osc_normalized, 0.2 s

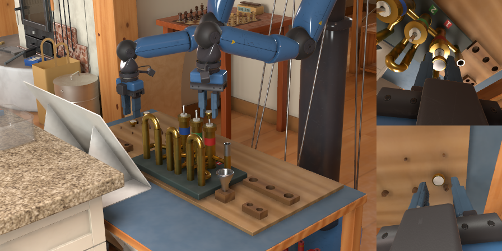R 485 -358 64, 0 0 -100, 8 -100 0, 41. L 549 114 206, 0 0 -100, -51 86 -1, 24. Base. Camera 1668 1336 829, -60 -71 -37, -75 66 -3

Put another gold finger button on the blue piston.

[0.000, 0.000, 0.000, 0.000, 0.000, 0.007, 0.13, 0.002, 0.001, 0.000, 0.001, -0.001, 0.007, 1.00, 0.000, 0.000, 0.000]
